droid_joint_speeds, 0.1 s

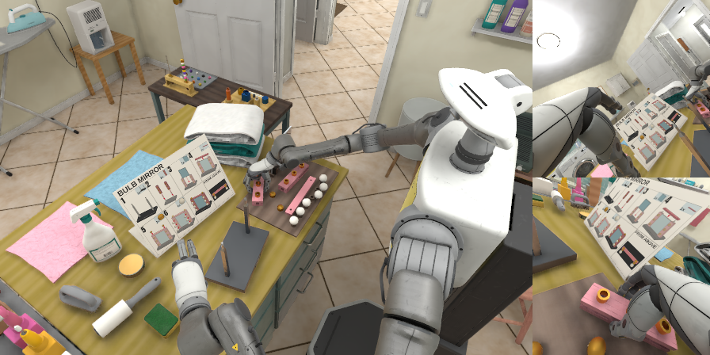R joints 34 35 -47 87 47 -48 21, 676 -151 30, -9 18 -98, 89 46 0, 40, tips 14 21 134, 26 77 136, 6 78 136, -11 43 71. L joints -13 73 11 127 103 -24 -28, 541 383 332, 50 -41 -77, -60 48 -64, 104, tips 9 10 133, 26 -112 135, 6 -113 135, -11 -43 71. Torso joints 892. Base. Camera 157 669 1120, 35 -60 -72, -87 -50 -1

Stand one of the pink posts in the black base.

[0.00, 0.00, 0.00, 0.00, 0.00, 0.00, 0.00, 0.78, 0.014, 0.171, -0.049, -0.009, -0.076, -0.019, -0.004, -0.075, -0.029, 0.000, 0.000, -0.015, 0.00, 0.00, 0.00, 0.00, 0.00, 0.00, 0.00, 0.00, 0.000, 0.000, 0.000, 0.000, 0.000, 0.000, 0.000, 0.000, 0.000, 0.000, 0.000, 0.000, 0.000, 0.000, 0.000, 0.00]
